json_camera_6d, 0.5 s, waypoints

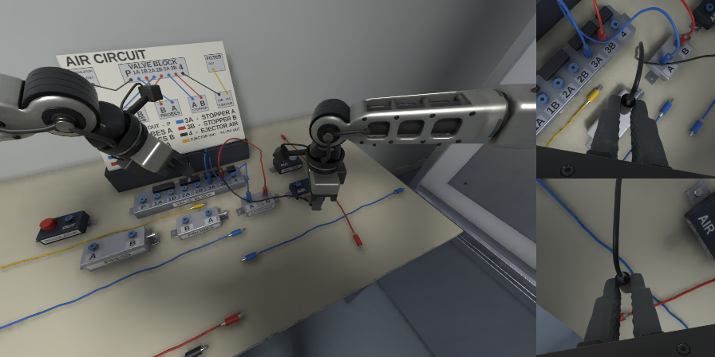R 114 57 469, 6 71 71, 5 -71 70, 12. L -179 -19 420, 30 34 89, 80 43 -43, 12. Base. Head 0 45. Camera 475, 0 -71 -71
{"right": {"position": [0.114, 0.057, 0.469], "rotation": [-0.997, 0.003, 0.080, 0.055, -0.709, 0.703], "gripper": 0.012}, "left": {"position": [-0.179, -0.019, 0.420], "rotation": [0.525, -0.839, 0.141, 0.796, 0.426, -0.430], "gripper": 0.012}, "base": [0.000, 0.000, 0.000], "head": [0.001, 0.786]}

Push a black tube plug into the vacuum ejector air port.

{"right": {"position": [0.118, 0.003, 0.490], "rotation": [-0.829, -0.557, -0.059, 0.393, -0.654, 0.647], "gripper": 0.000}, "left": {"position": [-0.141, -0.069, 0.463], "rotation": [0.149, -0.986, 0.080, 0.980, 0.137, -0.144], "gripper": 0.000}, "base": [0.000, 0.000, 0.000], "head": [0.002, 0.786]}
